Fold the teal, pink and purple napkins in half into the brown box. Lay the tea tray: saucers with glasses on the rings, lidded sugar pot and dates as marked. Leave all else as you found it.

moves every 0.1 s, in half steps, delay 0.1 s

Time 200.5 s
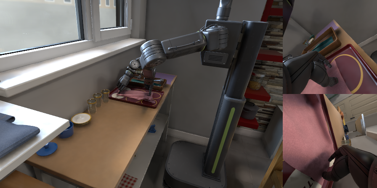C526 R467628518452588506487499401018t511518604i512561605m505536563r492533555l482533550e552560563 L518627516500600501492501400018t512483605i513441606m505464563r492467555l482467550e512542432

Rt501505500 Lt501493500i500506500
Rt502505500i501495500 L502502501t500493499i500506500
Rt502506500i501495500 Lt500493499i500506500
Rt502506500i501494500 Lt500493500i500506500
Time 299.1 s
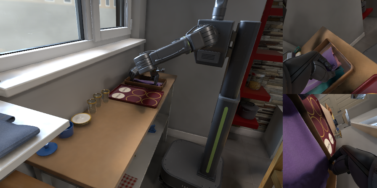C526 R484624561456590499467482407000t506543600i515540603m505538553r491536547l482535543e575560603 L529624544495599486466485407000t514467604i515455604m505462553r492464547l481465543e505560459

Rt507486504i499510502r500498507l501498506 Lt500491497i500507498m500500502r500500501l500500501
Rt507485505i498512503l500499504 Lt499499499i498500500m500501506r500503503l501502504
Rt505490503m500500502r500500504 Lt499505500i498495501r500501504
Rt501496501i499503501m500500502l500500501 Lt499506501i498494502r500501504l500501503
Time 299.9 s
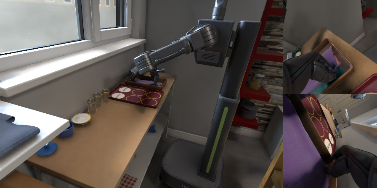C526 R484624561456590499467482407005t513527605i513552606m505537561r492534555l482533549e575560603 L529624544495599486466485407005t512473605i513448606m505463561r492466553l482466548e505560459

Lr500500502l500500501
Rt500498500i500502500m500499501l501500501 L501498498t500501500i500498500l501501502
Lt500502500m500500501
R501496498
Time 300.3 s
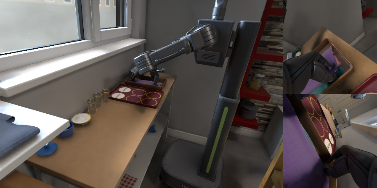C526 R484624561456590499467482407007t513525605i513554606m505536563r492534555l482533550e575560603 L529624544495599486466485407007t512475605i513447606m505463562r492466555l482467550e505560459

Ri499501500
Rt500498500i499502500 Lt500501500i499498500
R502496497 L502496497t500502500
R502492497t500498500 L502492497t500501500
R502488497t500498500i500504500 L502488497t500503500i500497500
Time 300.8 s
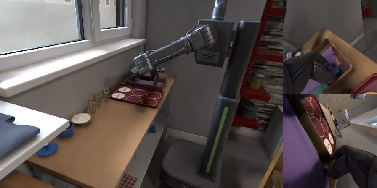C526 R484623561456590499467482407010t513523605i513555606m505536563r492534556l482533550e575559604 L529623544495599486466485407010t512476605i512445606m505463563r492466555l482467550e505560459

R502484497 L501484496t500502500i500499500
R502482497t500497500i500504500 L501482496t500505500i500497500
R502480494t500498500 L499480494t501504500i500499500
R503474492504500498500t500497500i500503500 L499476494503500500500t501507500i500496500
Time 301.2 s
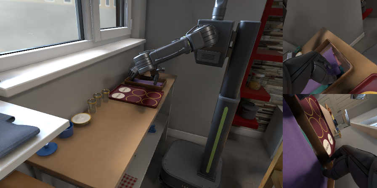C526 R484621560456590499466483407014t512521605i513558605m505536563r492534556l482533550e574558605 L529621544495599486466485407013t512478605i513443606m505463563r492466555l482467550e505559458

R506466492508500496500 L499470492507500498500t501504500i500498500
R511456493514500495500t500497500i500502500 L500462487511500496500t500504500i500497500
R513446493518500494500e481420518 L499454484515500494500t500501500
R515442494519500492500t500498500i500502500e475408513 L501448483516500495500t500501500i500497500
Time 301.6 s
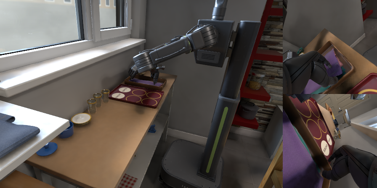C526 R485616559458591503466487407018t512518605i513561606m505536563r492534556l482533550e573550607 L528617543496599490465489407020t513483605i513440606m505463563r492466555l482467550e504557454

R516444495519500492500t501498500e475408509 L499448482516500495500
R515452497516502492500e482426504 L499458484514500495500
R512464497512502494500t500499500 L500468490511500496500
R508478499 L502480494
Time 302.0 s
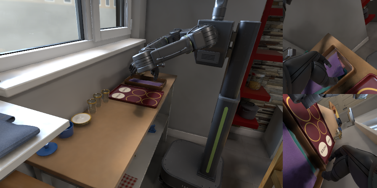C526 R487609559461591512466497406021t513516604i513563606m505536563r492534556l482533550e570537608 L528609540499600498465498406021t513484605i513437606m505463563r492466555l482467550e504555448

R506490499504500498500
hold
hold
hold
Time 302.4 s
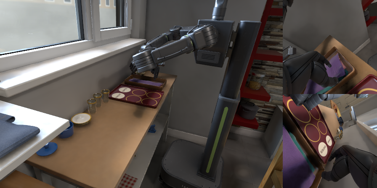C526 R487607559462592514465500406021t513516605i513563606m505536563r492534556l482533550e569536608 L528608540500600500465500406021t513484605i513437606m505463563r492466555l482467550e504554447

B500501500
B497509500
B493523500
B489535500
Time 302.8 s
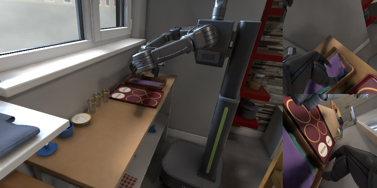C526 R486607555462592513465499406021t513516605i513563606m505536563r492534556l482533550e568536604 L527608535500600499465499406021t513484605i513437606m505463563r492466555l482467550e503554442

B489538500
R500496490 B492529500
L500500503 B496514500
hold
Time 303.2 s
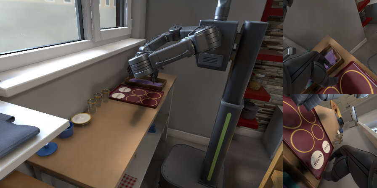C526 R483606541462591515466501406021t513516605i513563606m505536563r492534556l482533550e566536592 L524608522500600501465501406021t513484605i513437606m505463563r492466555l482467550e501554430

hold
hold
hold
hold
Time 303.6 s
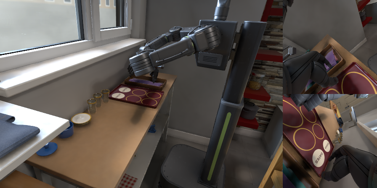C526 R484607543462592514465500406021t513516605i513563606m505536563r492534556l482533550e566536593 L525608524500600500465500406021t513484605i513437606m505463563r492466555l482467550e501554431

hold
hold
hold
hold
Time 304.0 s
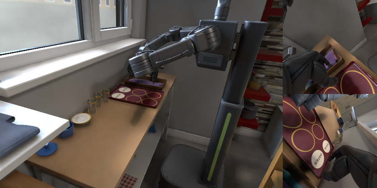C526 R484607543462592514465500406021t513516605i513563606m505536563r492534556l482533550e566536592 L525608524500600500465500406021t513484605i513437606m505463563r492466555l482467550e501554431

hold
hold
R506498505498504499500 L498498493
R510498513497508498500 L491496485500498500500
